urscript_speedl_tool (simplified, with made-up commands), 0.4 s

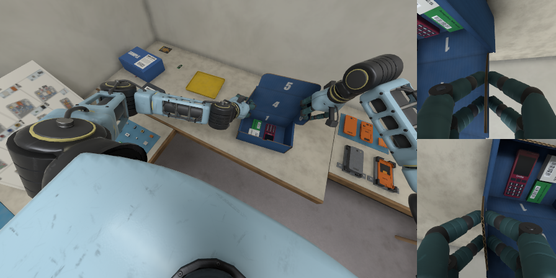R 374 425 326, 6 96 26, -99 2 16, 0, tips 19 -10 130, 19 3 129, -19 6 130, -19 -7 130. L 161 457 396, 57 51 65, -74 -3 67, 0, tips 19 7 130, 19 -6 130, -19 -5 130, -19 8 130. Base. Head 29 63. Camera 601, 0 89 45, 100 0 0

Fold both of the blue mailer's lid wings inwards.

right: speedl(in_tool([0.045, 0.020, 0.012, 0.09, -0.41, 0.51]), a=5)
right: rq_move(255)
right: set_thumb([0.000, 0.000, 0.000])
right: set_index([0.000, 0.000, 0.000])
right: set_middle([0.000, 0.006, 0.005])
right: set_ring([0.000, 0.000, 0.000])
left: speedl(in_tool([0.027, -0.030, -0.004, -0.35, -0.41, -0.10]), a=5)
left: rq_move(255)
left: set_thumb([0.001, 0.003, 0.001])
left: set_index([0.000, 0.000, 0.000])
left: set_middle([0.000, -0.003, 0.002])
left: set_ring([0.000, -0.001, -0.002])
set_base([0.000, 0.000, 0.000])
set_head([0.00, 0.00])
